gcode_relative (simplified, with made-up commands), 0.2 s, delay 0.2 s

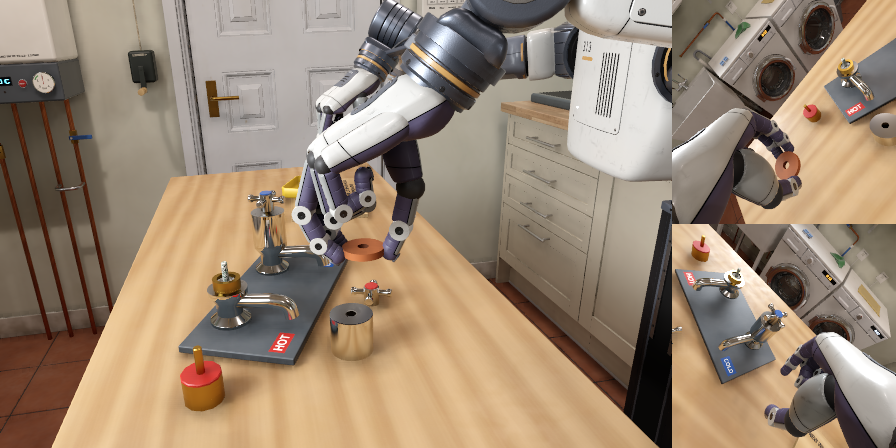R 542 5 172, 0 0 -100, 93 36 0, 25, tips 15 19 124, 15 75 126, 7 44 74, -10 40 66, -21 40 59. L 536 463 202, 0 0 -100, -99 17 0, 27, tips 15 -25 124, 23 -67 125, 6 -67 126, -10 -43 57, -22 -42 51. Base. Camera 554 859 368, 1 -94 -35, -100 1 -4

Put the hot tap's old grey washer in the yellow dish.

T2 G91 G1 X15.4 Y-17.2 Z0.1 A-0.3 B-0.3 C-2.5 S11.7
M100 (base) 0.6 -4.3 2.1
